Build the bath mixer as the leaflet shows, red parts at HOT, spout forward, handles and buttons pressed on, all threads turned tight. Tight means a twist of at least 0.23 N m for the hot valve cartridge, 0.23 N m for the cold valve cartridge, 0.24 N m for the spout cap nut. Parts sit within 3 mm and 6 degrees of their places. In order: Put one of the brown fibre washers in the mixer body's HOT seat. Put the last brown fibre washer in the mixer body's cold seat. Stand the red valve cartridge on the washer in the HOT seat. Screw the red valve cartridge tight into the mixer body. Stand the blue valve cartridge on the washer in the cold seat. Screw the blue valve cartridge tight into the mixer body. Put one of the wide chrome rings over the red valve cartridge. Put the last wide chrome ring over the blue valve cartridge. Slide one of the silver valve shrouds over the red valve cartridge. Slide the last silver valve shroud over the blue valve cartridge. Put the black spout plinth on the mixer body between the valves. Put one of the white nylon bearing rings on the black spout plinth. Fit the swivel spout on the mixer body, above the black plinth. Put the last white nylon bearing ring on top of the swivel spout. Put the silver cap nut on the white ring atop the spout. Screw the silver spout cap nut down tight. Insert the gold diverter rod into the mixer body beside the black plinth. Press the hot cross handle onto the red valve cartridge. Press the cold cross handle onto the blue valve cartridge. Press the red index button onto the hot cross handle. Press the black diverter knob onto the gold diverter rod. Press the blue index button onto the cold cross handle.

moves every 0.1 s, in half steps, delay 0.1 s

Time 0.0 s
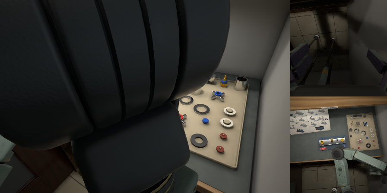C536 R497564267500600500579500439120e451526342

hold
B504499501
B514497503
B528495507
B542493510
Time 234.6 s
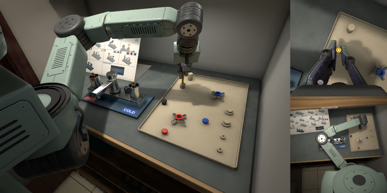C536 R533575397507589546599500487010e440527385

R473458493500492500500
R448468486501490502500
R429468480501490502500e445490485
R416468476500488500500
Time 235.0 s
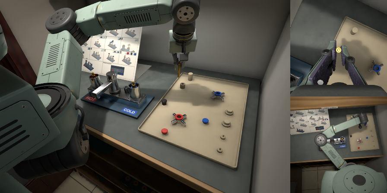C536 R525566395503588547600500493010e433524382

R407466473500486500500
R401466472500484500500
R401466472498484501500
R403466471498486501500
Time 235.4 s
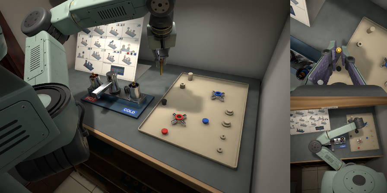C536 R505559390500588547600499503010e416522376

R403466471498486501500
R411472475498486501500e427484447
R423482479500488503500e434480442
R437498481500490503500e447496457
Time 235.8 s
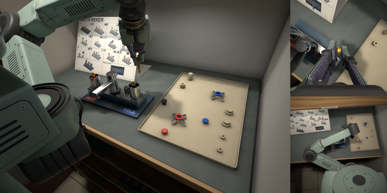C536 R486552384495588547599499512010e401520366

R449516485498490501500
R466534490498490501500
R479544495500492500500
R489540498500494500500
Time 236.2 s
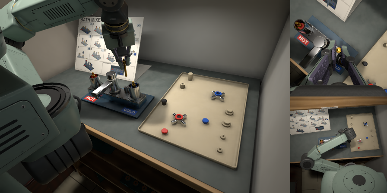C536 R476556381492588546598500519010e394524362

R494528499
R499516498
hold
hold
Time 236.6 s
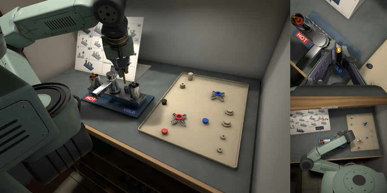C536 R475562381491588546598499521010e393525362

hold
R502506499503500498500
R500512497506500495500
R499514496
R498512497
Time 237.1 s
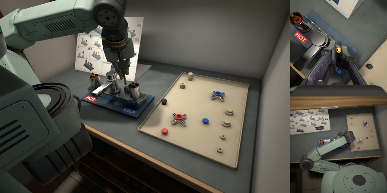C536 R475564381492587548598497521010e392527362

R499512498
R500512500
R500510500
R500508500
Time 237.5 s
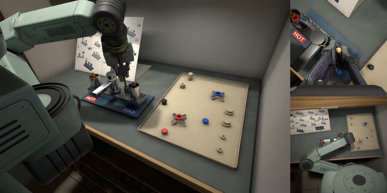C536 R475566380493587549598497521010e391527362

R500510500
hold
hold
R500500500498500501500
R500490500
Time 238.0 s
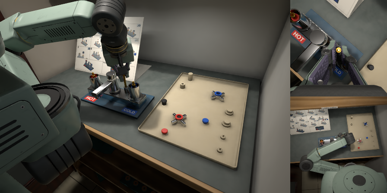C536 R475566380492587549598497521010e391527362

R501486502
R500488500
hold
hold
